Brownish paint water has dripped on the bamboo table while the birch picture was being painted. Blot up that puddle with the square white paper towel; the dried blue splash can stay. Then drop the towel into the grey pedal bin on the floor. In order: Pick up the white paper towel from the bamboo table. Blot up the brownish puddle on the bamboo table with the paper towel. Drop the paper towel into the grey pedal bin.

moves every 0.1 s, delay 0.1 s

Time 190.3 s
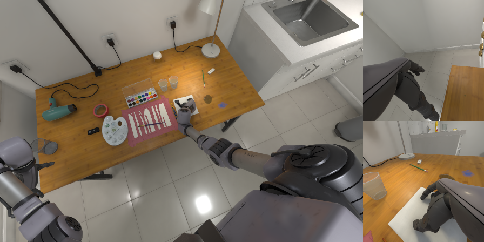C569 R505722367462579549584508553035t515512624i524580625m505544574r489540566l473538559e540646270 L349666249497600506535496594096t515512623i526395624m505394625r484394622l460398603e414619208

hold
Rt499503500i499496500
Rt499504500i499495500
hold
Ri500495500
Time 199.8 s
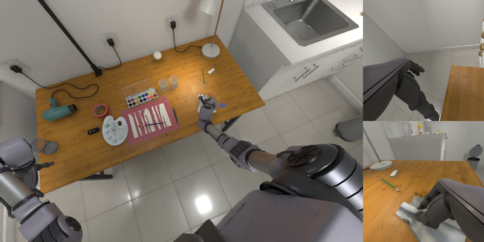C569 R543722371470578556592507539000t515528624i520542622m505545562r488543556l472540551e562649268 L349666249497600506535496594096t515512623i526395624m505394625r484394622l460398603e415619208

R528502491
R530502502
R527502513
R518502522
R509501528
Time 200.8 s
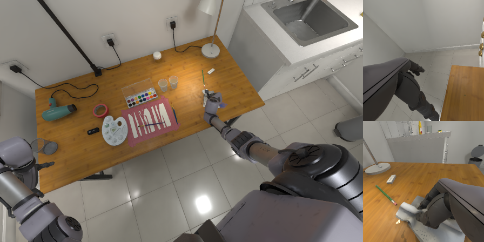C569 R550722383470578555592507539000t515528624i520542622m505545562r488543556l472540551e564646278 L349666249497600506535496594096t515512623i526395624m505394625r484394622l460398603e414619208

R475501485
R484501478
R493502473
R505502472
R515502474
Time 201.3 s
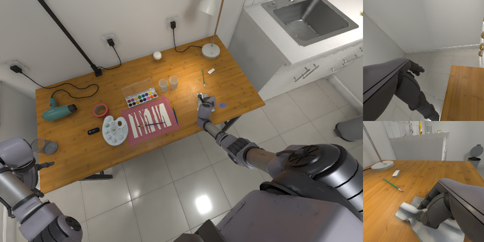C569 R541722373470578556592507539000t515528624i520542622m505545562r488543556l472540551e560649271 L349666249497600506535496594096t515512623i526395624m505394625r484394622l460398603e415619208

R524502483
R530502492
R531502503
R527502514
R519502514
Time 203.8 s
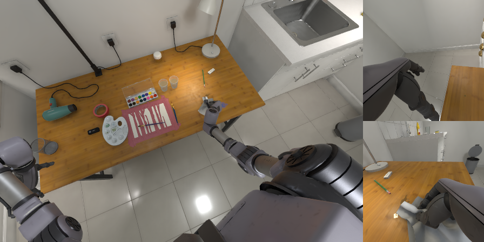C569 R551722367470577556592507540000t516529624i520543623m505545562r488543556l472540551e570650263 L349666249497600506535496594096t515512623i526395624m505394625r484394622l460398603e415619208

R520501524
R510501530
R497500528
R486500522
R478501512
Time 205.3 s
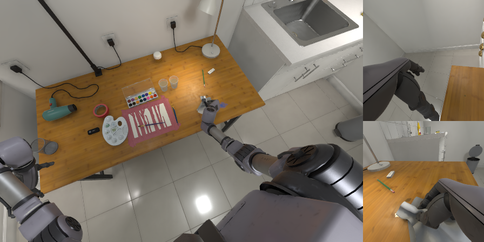C569 R547722368470577556592507540000t515529624i520542623m505545562r488543556l472540551e567650265 L349666249497600506535496594096t515512623i526395624m505394625r484394622l460398603e415619208

R523501513
R516501519
R507501522
R497501520
R490501515
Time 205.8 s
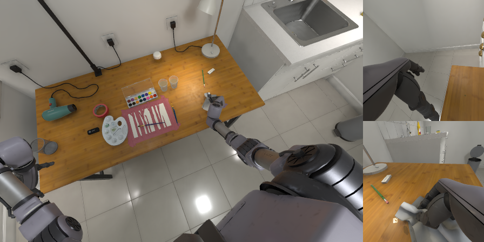C569 R555722377470577556591507540000t515529624i520543623m505545562r488543556l472540551e570648270 L349666249497600506535496594096t515512623i526395624m505394625r484394622l460398603e414619208

R485501509
R481501502
R482501495
R485501489
R491501486
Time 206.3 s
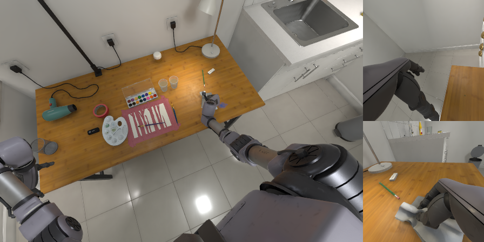C569 R546722378470577556592507540000t515529624i520543623m505545562r488543556l472540551e563648274 L349666249497600506535496594096t515512623i526395624m505394625r484394622l460398603e415619208

R497502485
R504502487
R510502488
R514502491
R516502496
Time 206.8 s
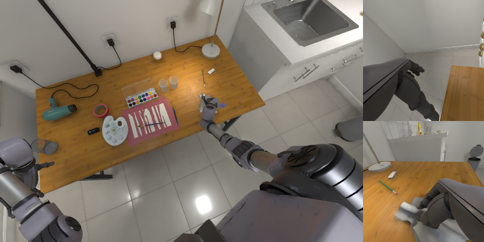C569 R546722372470577556592507540000t515529624i520542623m505545562r488543556l472540551e565649268 L349666249497600506535496594096t515512623i526395624m505394625r484394622l460398603e415619208

R515502502
R513501507
R509501509
R504501511
R499501509
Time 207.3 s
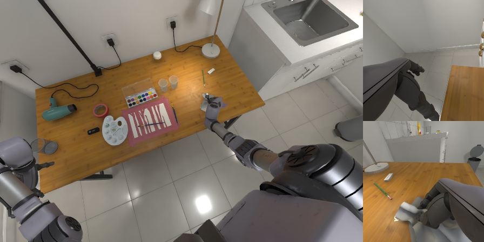C569 R551722375470577556592507540000t515529624i520542623m505545562r488543556l472540551e568649269 L349666249497600506535496594096t515512623i526395624m505394625r484394622l460398603e414619208

R496501507
R494501503
R493501500
R493501497
R495501495
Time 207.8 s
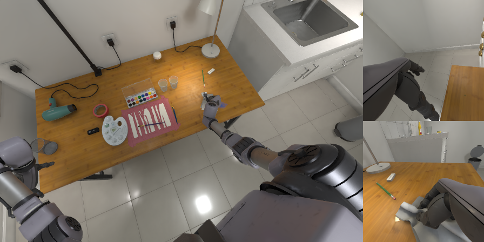C569 R549722377470577556592507540000t515529624i520543623m505545562r488543556l472540551e565648272 L349666249497600506535496594096t515512623i526395624m505394625r484394622l460398603e414619208

R498501495
R500501496
R502502497
R504502497
hold
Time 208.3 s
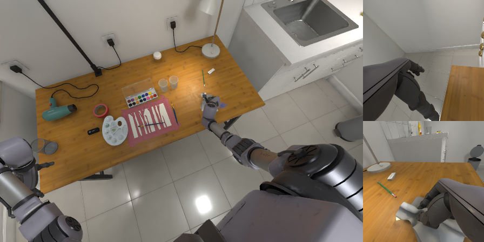C569 R548722375470577556592507540000t515529624i520543623m505545562r488543556l472540551e565649271 L349666249497600506535496594096t515512623i526395624m505394625r484394622l460398603e415619208

hold
hold
R502490499
R505478499499500499500
R512468502499500499500t501515496i499487493
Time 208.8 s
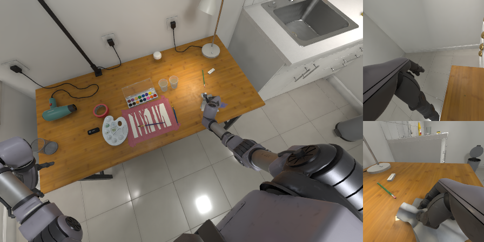C569 R549719375470577556592507539000t515529624i520543623m505545562r488543556l472540551e567649270 L349666248497600506535496594096t515512623i526395624m505394625r484394622l460398603e415619208

R521465505499500499500t501509498i500493497
R532466507498500500500t501507499i500495498
R540471508498500500500t501509498i500493497
R540477508499500499500t501508498i500495497
R535483507499500499500
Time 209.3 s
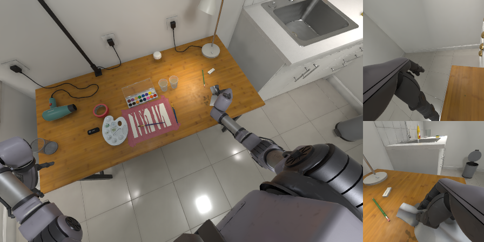C569 R564702377471579554592507539001t515528624i520542623m505545562r488543556l472540551e584646268 L349666249497600506535496594096t515512623i526395624m505394625r484394622l460398603e414619208

R527488506
R520491504
R511496502
hold
hold
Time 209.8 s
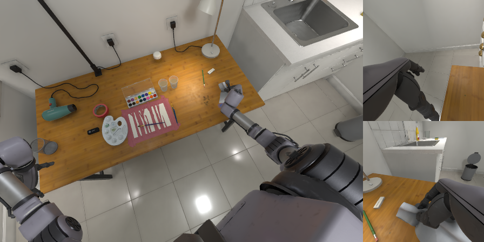C569 R575697380471580553592507539000t515529624i520544623m505545562r488543556l472540551e596641270 L349666248497600506535496594096t515512623i526395624m505394625r484394622l460398603e414619208

R499500500
R499500499
R493502496
R485506491
R476509487
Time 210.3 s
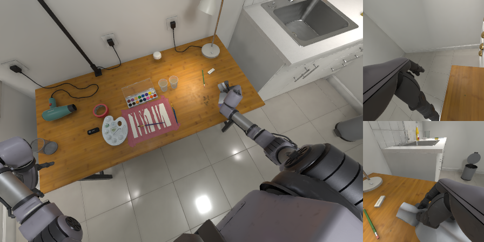C569 R573698378471580553592507539000t515529624i520544623m505545562r488543556l472540551e595641270 L349666249497600506535496594096t515512623i526395624m505394625r484394622l460398603e414619208

R470512484501500501500
R466514482
R464515480
R464519480501500501500
R467523481
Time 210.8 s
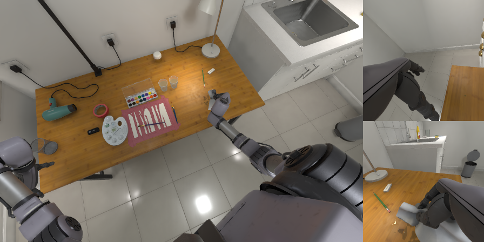C569 R556705369471579554592507539000t515529624i520544623m505545562r488543556l472540551e582648262 L349666249497600506535496594096t515512623i526395624m505394625r484394622l460398603e415619208

R475526485501500500500
R484528491501500500500
R492525496501500501500
R498519498
R500510499
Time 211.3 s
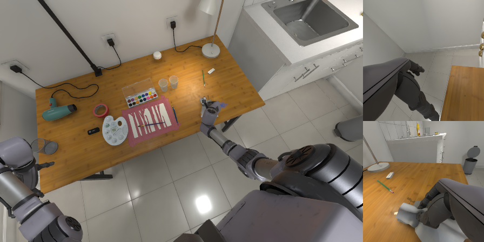C569 R546719364470578555592507539000t515529624i520544623m505545562r488543556l472540551e570651259 L349666249497600506535496594096t515512623i526395624m505394625r484394622l460398603e415619208

hold
hold
hold
R501501501
R501503501
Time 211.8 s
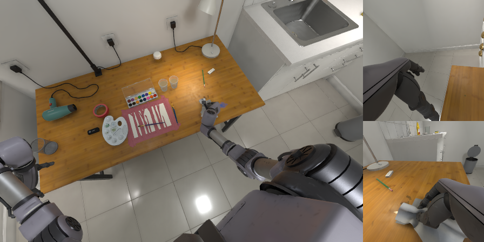C569 R546720363470578555592507539000t515529624i520544623m505545562r488543556l472540551e569651259 L349666249497600506535496594096t515512623i526395624m505394625r484394622l460398603e415619208

R501504501
R500503500
R498502502
R496502505
R494502507
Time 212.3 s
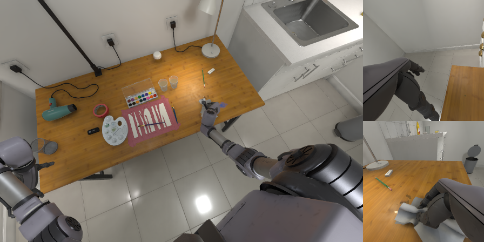C569 R545722364470578555592507539000t515529624i520544623m505545562r488543556l472540551e568651261 L349666248497600506535496594096t515512623i526395624m505394625r484394622l460398603e414619208

R494502507t501508498i500492496
R494502507t501511497i499490495
R494502507t501513497i499488494
R495502508t501515496i499486493
R496501508t502517495i499485492
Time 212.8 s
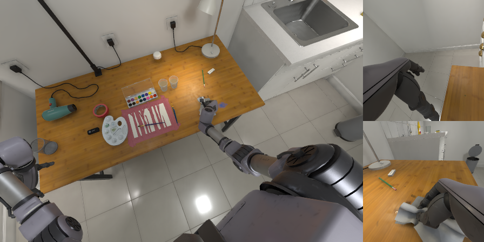C569 R543722368470578555592508539000t515529624i520543623m505545562r488543556l472540551e565650264 L349666249497600506535496594096t515512623i526395624m505394625r484394622l460398603e414619208

R497502508i499484491
R498502509
R499501509
R500501509
R500501509
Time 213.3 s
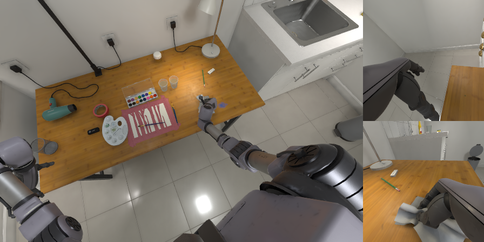C569 R542722372470578555592508539000t515529624i520543623m505545562r488543556l472540551e562649268 L349666249497600506535496594096t515512623i526395624m505394625r484394622l460398603e415619208

R499502509
R499502509
R499502508
R500502508
R500502509
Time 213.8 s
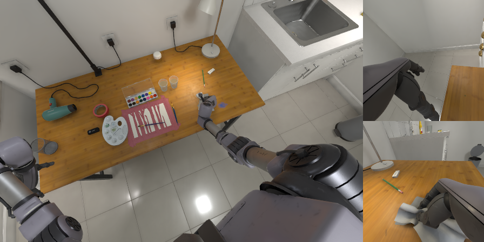C569 R542722377470578555592508539000t515529624i520543623m505545562r488543556l472540551e560648273 L349666248497600506535496594096t515512623i526395624m505394625r484394622l460398603e415619208

R502501508
R504501507
R507502506
R509502504
R510502503
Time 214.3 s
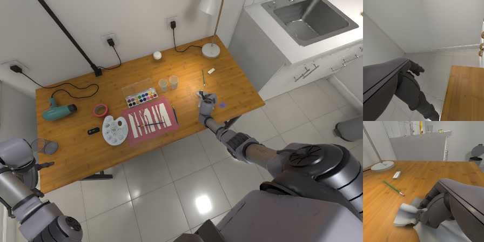C569 R543722380470578555592508539000t515529624i520543623m505545562r488543556l472540551e559647276 L349666249497600506535496594096t515512623i526395624m505394625r484394622l460398603e415619208

R510502502
R510502501
R510502500
R510502497
R510502495
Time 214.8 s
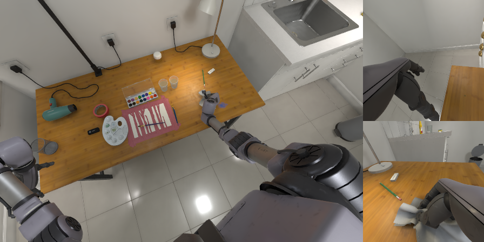C569 R547722382469577555592508539000t515529624i520543623m505545562r488543556l472540551e562647277 L349666249497600506535496594096t515512623i526395624m505394625r484394622l460398603e415619208

R508503493
R505503491
R503503489
R502503488
R501503489
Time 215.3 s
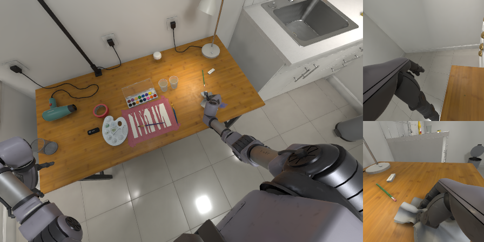C569 R550722378470577556592508539000t515529624i520543623m505545562r488543556l472540551e565648274 L349666249497600506535496594096t515512623i526395624m505394625r484394622l460398603e414619208

R501503489
R500504489
R499504488
R498503488
R496504489
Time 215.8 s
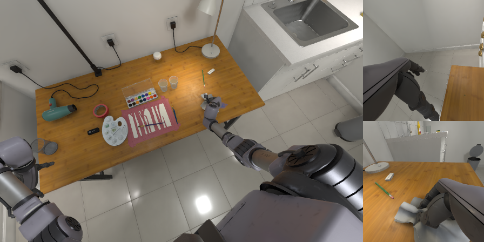C569 R550722374470577556592508539000t515529624i520543623m505545562r488543556l472540551e567649270 L349666249497600506535496594096t515512623i526395624m505394625r484394622l460398603e414619208

R495504489
R495503489
R496503489
R496504489
R496504489
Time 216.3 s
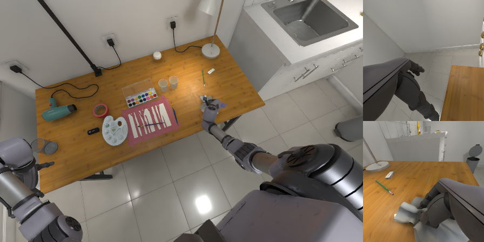C569 R548722370470577556592507539000t515529624i520543623m505545562r488543556l472540551e567650266 L349666249497600506535496594096t515512623i526395624m505394625r484394622l460398603e414619208

R496503489
R496503492
R495504497
R495503501
R494503504
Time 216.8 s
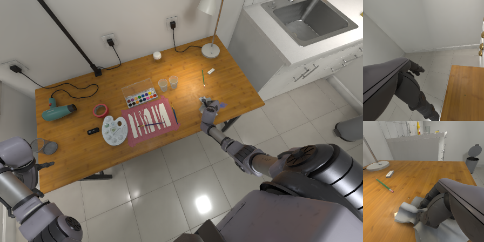C569 R546722368470577556592507539000t515529624i520543623m505545562r488543556l472540551e567650264 L349666249497600506535496594096t515512623i526395624m505394625r484394622l460398603e414619208

R495503507
R496503508
R498502508
R499502508
R500502509
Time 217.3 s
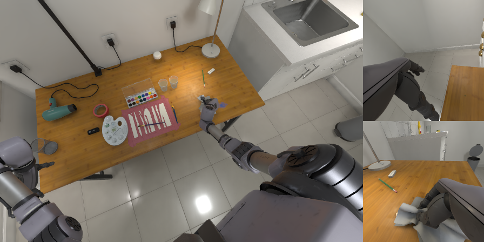C569 R544722371470578555592508540000t515529624i520543623m505545562r488543556l472540551e565650267 L349666248497600506535496594096t515512623i526395624m505394625r484394622l460398603e415619208

R501501509
R502501509
R502502509
R501502506
hold
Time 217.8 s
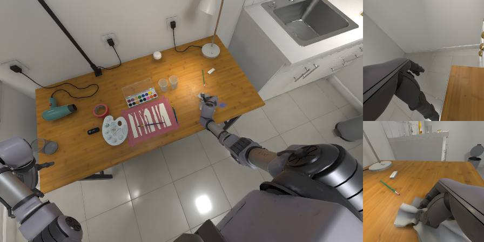C569 R545722376470578555592508539000t515529624i520543623m505545562r488543556l472540551e563648272 L349666249497600506535496594096t515512623i526395624m505394625r484394622l460398603e414619208

hold
hold
R500492500
R502482500
R508474501500500499500t501515496i499487493
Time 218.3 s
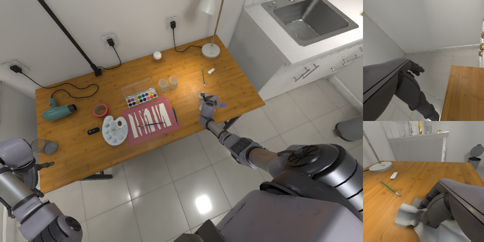C569 R545719376470578555592508539000t515529624i520543623m505545562r488543556l472540551e563649271 L349666248497600506535496594096t515512623i526395624m505394625r484394622l460398603e415619208

R515469502t501509498i500493497
R524470503499500499500t501507498i500494497
R531474505
R536478506
R539482505499499499500
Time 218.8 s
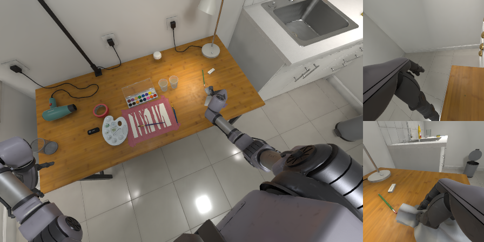C569 R556704378471579554592507539001t515528624i520542623m505545562r488543556l472540551e576648268 L349666249497600506535496594096t515512623i526395624m505394625r484394622l460398603e415619208

R537485505
R531488504
R523491503
R517494502
R509497502
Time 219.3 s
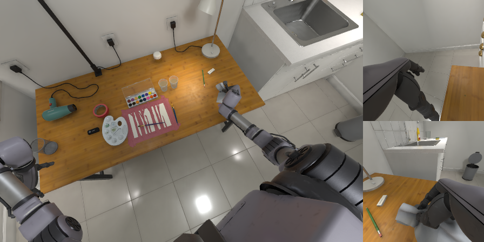C569 R573698380471579553591507540001t515528624i520543623m505545562r488543556l472540551e594642270 L349666249497600506535496594096t515512623i526395624m505394625r484394622l460398603e414619208

hold
hold
hold
R490504501
R480509502
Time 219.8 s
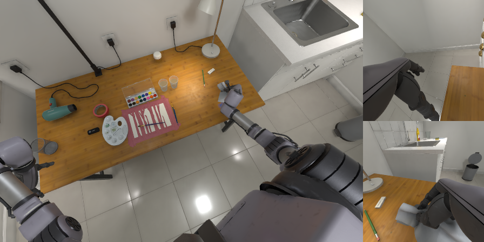C569 R574697380471579553591506540001t515528624i520543623m505545562r488543556l472540551e596641270 L349666248497600506535496594096t515512623i526395624m505394625r484394622l460398603e414619208

R470514503
R464517504501501501500
R461522505
R462526504
R469530503
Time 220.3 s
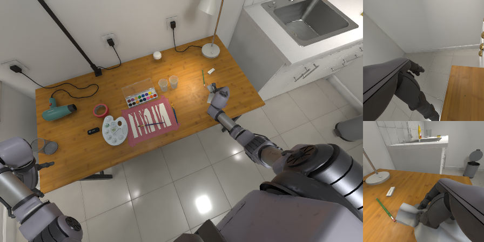C569 R557707382471579554592507539001t515528624i520543623m505545562r488543556l472540551e578646272 L349666249497600506535496594096t515512623i526395624m505394625r484394622l460398603e415619208

R479531502501500501500t501510498i500493497
R490526500t501512497i499491495
R498519499t501514496i499489494
R501510500t501511497i499491495
Rt501507499i500494498
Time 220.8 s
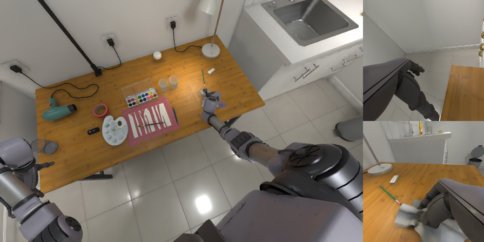C569 R549720383470578555592507539000t515529624i520543623m505545562r488543556l472540551e563646277 L349666248497600506535496594096t515512623i526395624m505394625r484394622l460398603e415619208

R500501500
hold
Rt501507498
hold
R500501500
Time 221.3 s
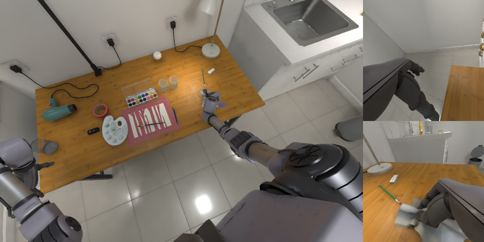C569 R549720383470578555592507539000t515529624i520543623m505545562r488543556l472540551e563646278 L349666249497600506535496594096t515512623i526395624m505394625r484394622l460398603e415619208

R500502500501500500500
R500503501
R500502500
R501502498
R502503496
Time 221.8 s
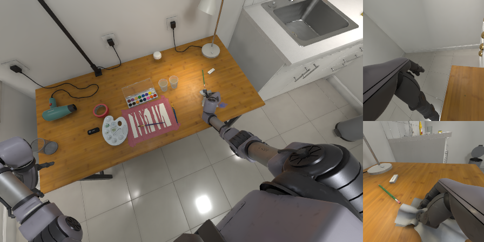C569 R549721383470577556592507539000t515529624i520543623m505545562r488543556l472540551e562646278 L349666249497600506535496594096t515512623i526395624m505394625r484394622l460398603e415619208

R502503494
R502503493t500508498i499493497
R502503492t500510498i499491496
R501503492t500512497i499489495
R500503491t501514496i499488494
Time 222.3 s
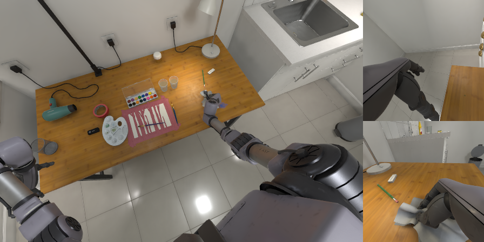C569 R550722381470577556592507539000t516528624i520543623m505545562r488543556l472540551e564647276 L349666249497600506535496594096t515512623i526395624m505394625r484394622l460398603e414619208

R500503491t501516495i499486492
R500504491t501519494i499485491
R499503491
R499503491
R499504491
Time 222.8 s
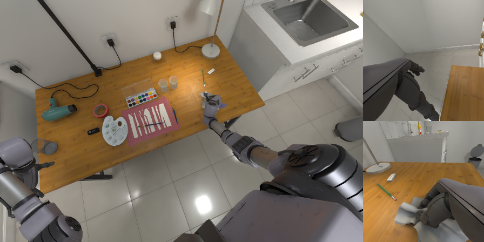C569 R549722378470577556592507539000t516530624i520543623m505545562r488543556l472540551e565648273 L349666249497600506535496594096t515512623i526395624m505394625r484394622l460398603e414619208

R499503492
R499503491
R499503491
R499503491
R498503491
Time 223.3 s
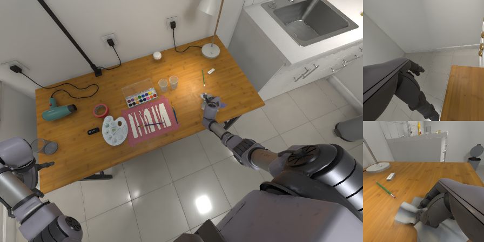C569 R549722375470577556592507539000t516530624i520544623m505545562r488543556l472540551e566649270 L349666249497600506535496594096t515512623i526395624m505394625r484394622l460398603e414619208

R497504492
R496503493
R495503494t501517495
R494503495
R493503497
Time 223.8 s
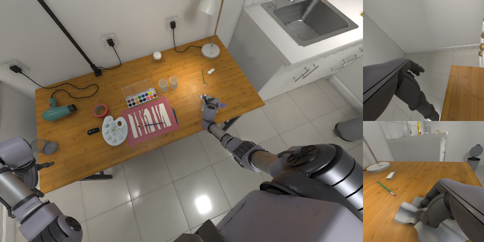C569 R547722372470577556592507539000t516530624i520544623m505545562r488543556l472540551e566649268 L349666249497600506535496594096t515512623i526395624m505394625r484394622l460398603e414619208

R492503499
R492503500
R492502501
R493502501
R493502501
